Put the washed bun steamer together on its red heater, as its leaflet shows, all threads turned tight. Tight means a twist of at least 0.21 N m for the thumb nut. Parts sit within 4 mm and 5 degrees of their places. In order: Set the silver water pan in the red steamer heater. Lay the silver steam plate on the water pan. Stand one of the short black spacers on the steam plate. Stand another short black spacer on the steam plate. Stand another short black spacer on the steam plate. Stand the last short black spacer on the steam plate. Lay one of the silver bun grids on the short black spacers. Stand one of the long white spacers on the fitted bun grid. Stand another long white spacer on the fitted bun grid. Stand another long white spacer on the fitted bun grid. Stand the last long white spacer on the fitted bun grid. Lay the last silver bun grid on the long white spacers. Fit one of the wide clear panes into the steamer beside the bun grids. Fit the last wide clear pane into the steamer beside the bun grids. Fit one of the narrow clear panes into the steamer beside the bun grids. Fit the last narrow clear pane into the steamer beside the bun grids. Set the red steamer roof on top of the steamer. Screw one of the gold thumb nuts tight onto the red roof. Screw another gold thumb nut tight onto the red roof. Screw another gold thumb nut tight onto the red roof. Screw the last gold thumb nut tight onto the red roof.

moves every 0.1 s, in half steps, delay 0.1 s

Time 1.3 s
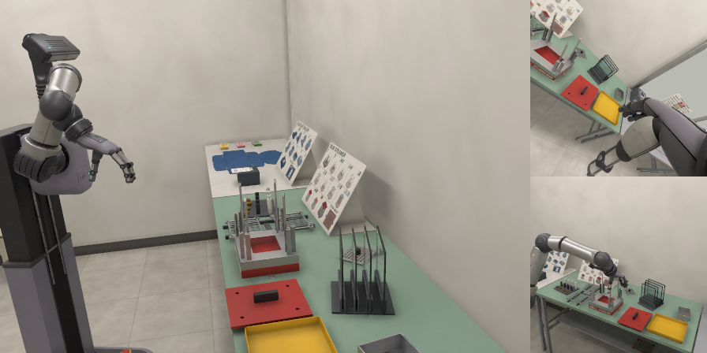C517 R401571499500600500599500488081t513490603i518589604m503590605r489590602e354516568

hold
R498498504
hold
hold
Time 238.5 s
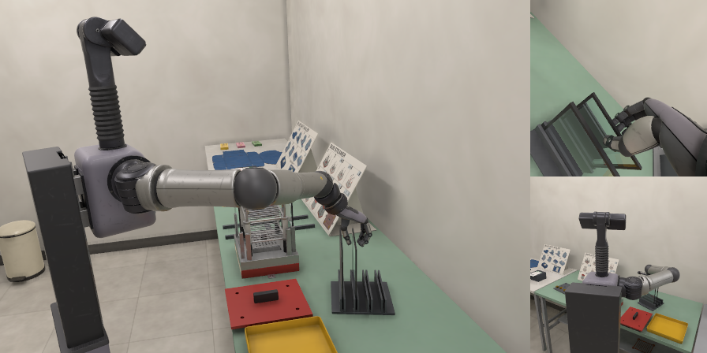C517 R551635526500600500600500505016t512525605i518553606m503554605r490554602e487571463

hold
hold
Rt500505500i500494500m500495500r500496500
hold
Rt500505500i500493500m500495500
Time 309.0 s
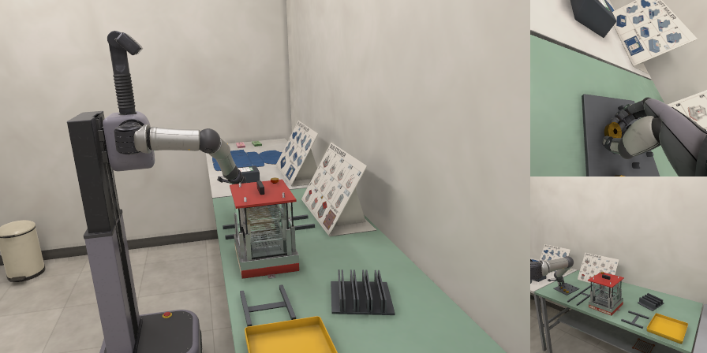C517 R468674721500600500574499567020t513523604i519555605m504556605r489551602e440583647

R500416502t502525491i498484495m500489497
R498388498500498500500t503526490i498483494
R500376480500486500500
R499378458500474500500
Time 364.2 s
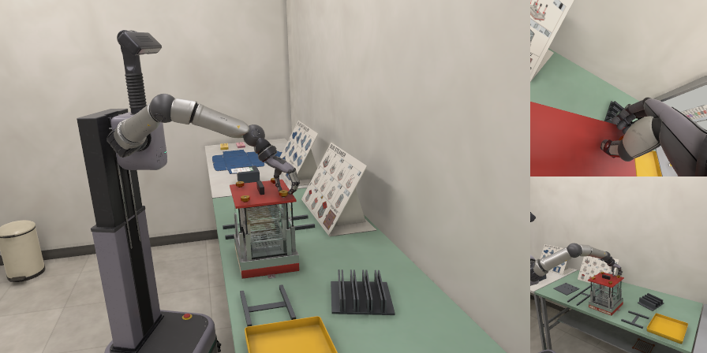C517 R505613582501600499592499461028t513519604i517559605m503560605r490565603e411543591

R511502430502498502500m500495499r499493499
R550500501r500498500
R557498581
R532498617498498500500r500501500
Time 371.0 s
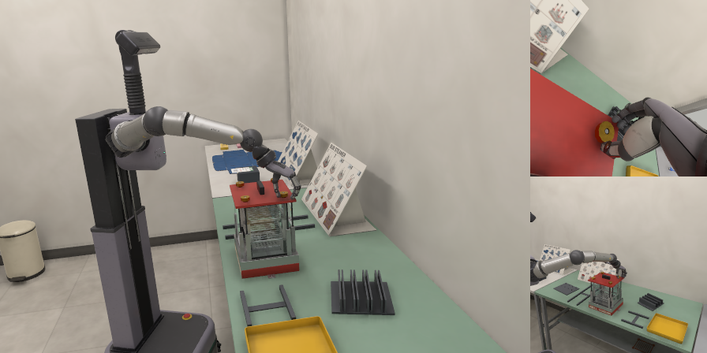C517 R508614577500600500598500482037t503512604i518561605m503561605r489561602e413550589

R440496493500498500500t507505500e447474469
R459500445t502502500e461510461
R495502442r500499500e494532476
R511506458t499500500r499493499e512532492
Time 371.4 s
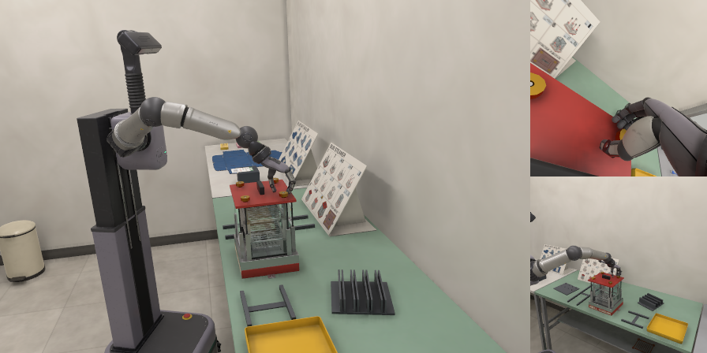C517 R503613581501600500599499484032t513518605i518561605m504564606r490567603e408548586

Rr500494499
Rm499497500r500499500
Rm500499500
hold
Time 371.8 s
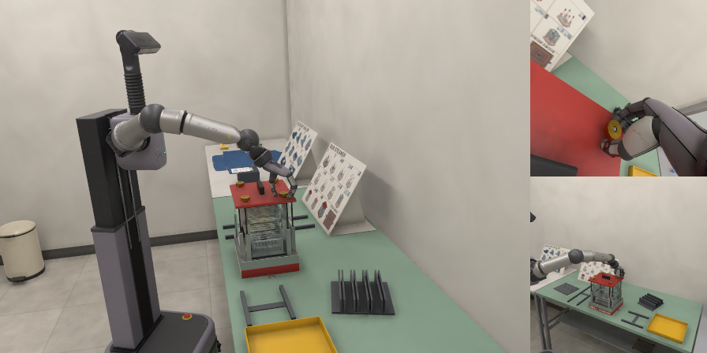C517 R504614576500600500599500483031t512518605i518561605m503561605r489561602e409550585

hold
hold
R502496502t500509500i500491500m500492500r500491500
R504496502t501505499i500496500m500499500r500494500
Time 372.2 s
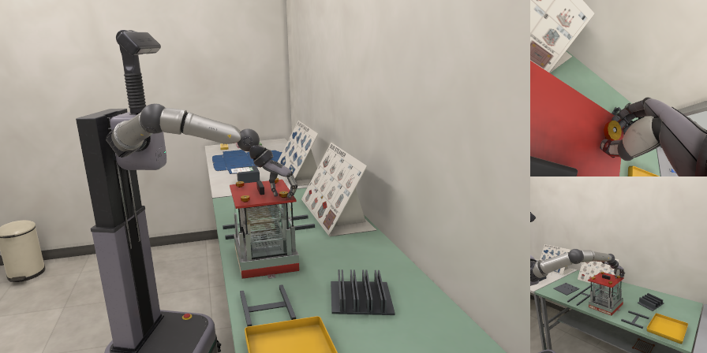C517 R505614576500600500599500483030t512518605i518561605m503561605r489561602e410551585

R504496502498500500500t502518495i499490497m500495498r500495500
Rt504531486i499483493m500493496
Rt506541477i499477490m500489495
R500496502500502500500t505539478i499478491
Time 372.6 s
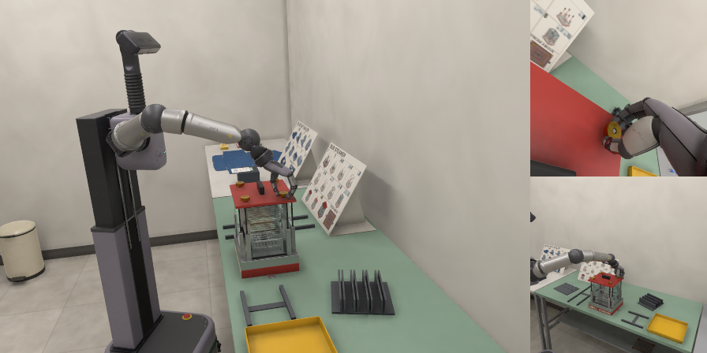C517 R505614576500600500599500483020t513524604i519556605m503556604r489555602e410551586

R502496500500514500500t505539478i498476490m501488496r500497500
R504496500500528498500
R504496498500542498500
R504496498500552498500i496478491
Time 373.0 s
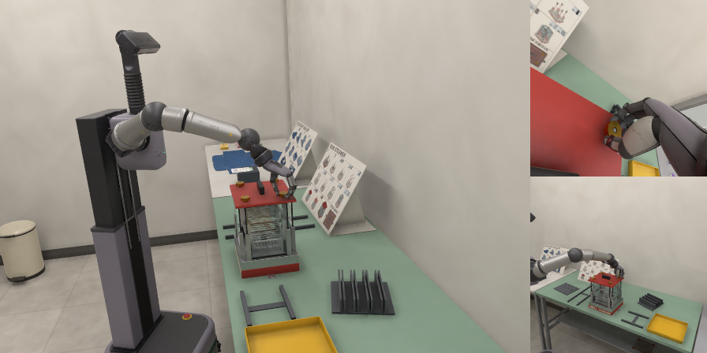C517 R505614576500600500596500472018t511525604i522555604m503556604r489552602e411548588

R502496496500560500500
R502494496498566500500
R502494496498568498500t510538478i491482492m500487495e535478561
R502494496498566498500
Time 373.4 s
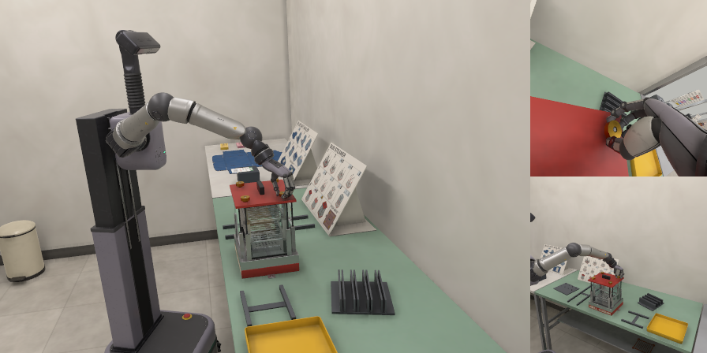C517 R505614576500600500581501442015t506526603i526551604m504556605r489552602e416543598

R502494496498548498500t514537478i491482491
R500494492t517537478m501485494
hold
Rt520538478
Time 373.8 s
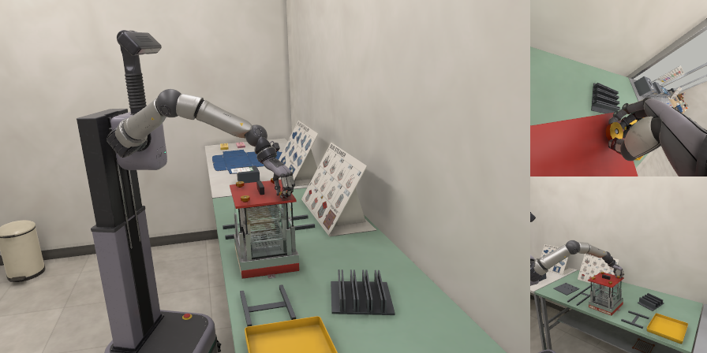C517 R505614577500600500569500427016t503526602i522552604m502557605r489552602e419542603

hold
Rt520538477i495480491
R498494490500504500500t516532485i495483493m502489496
Rt506512497i498495498m501496499
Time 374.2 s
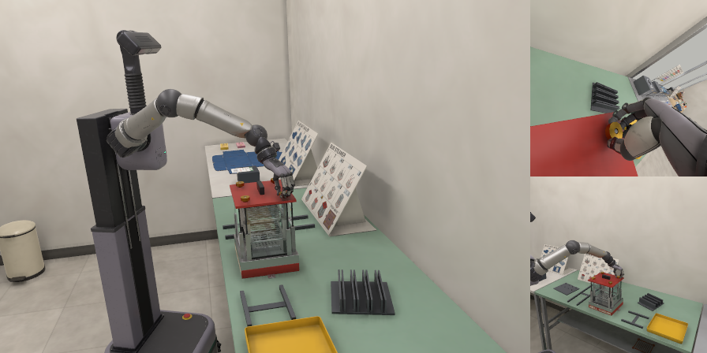C517 R505614577500600500568500427016t506526603i523552604m502556605r489552602e419542603

R498492492t499499500i499501500m500501500r500501500
Rt499499500i500502500m499502500r500503500
R496488492t500498499i500504500m499504500r500504500
R496468496t500498499i500504500m499505500r500505500
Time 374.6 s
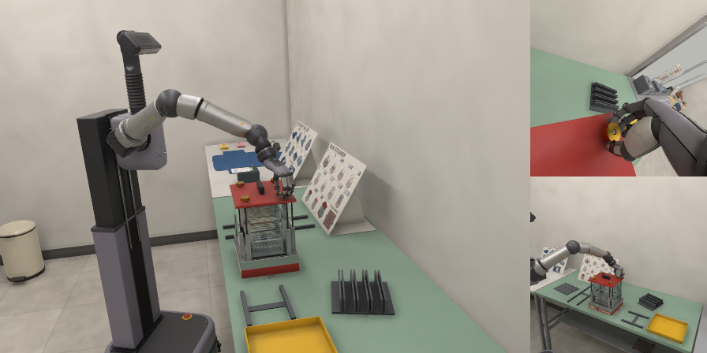C517 R505613575500600500567500426023t504521603i522555605m502558605r489554602e419542602

R494444504t504488500i499513500m500512500r500511500
R474418522t507478501i499521501m501519500r500517500
R447404543t507474501i498526501m501524500r500524500
R417408561t505477499i497522499m501520500r500523500
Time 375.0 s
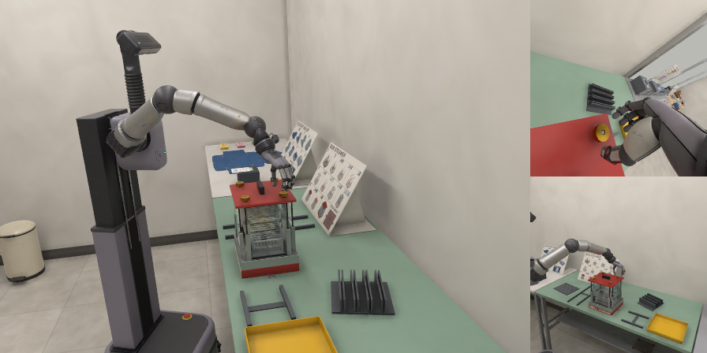C517 R502603577501600500567500426061t510503604i521576606m502577606r489572603e414535603

R397422574r500517499e406402524
R403444568t501494499i497506499r500509499e414420521
R421460555t501498500r500505499e430442517
R451476535e456466513
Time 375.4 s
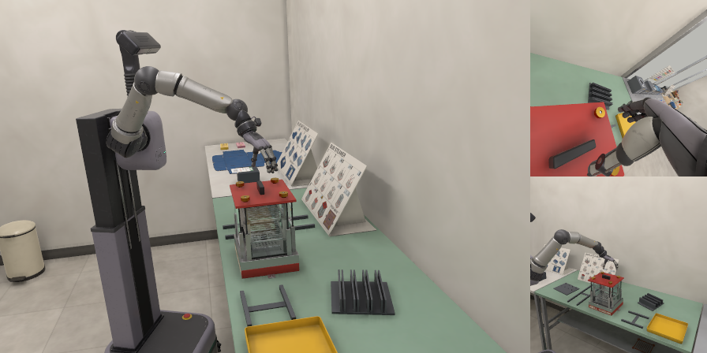C517 R488593588501600500567499426081t512489603i518589604m503589605r489589602e401521607

R474488518e476484506
Re492496502
hold
hold
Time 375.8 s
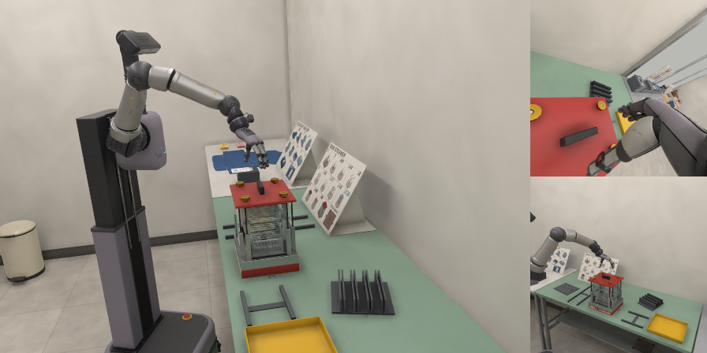C517 R485591590501600500567500426081t513489603i518588605m503589605r489590602e398519608

hold
hold
hold
hold
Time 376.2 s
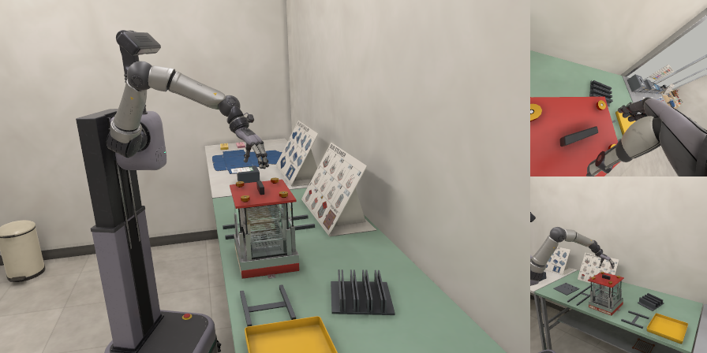C517 R484591590500600500567500426081t513489603i518588605m503589605r489590602e398519608

hold
hold
hold
hold
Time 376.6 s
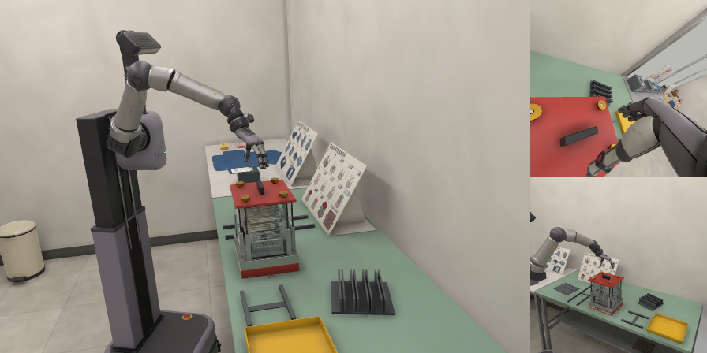C517 R485591590500600500567500426081t513489603i518588605m503589605r489590602e398519608

done
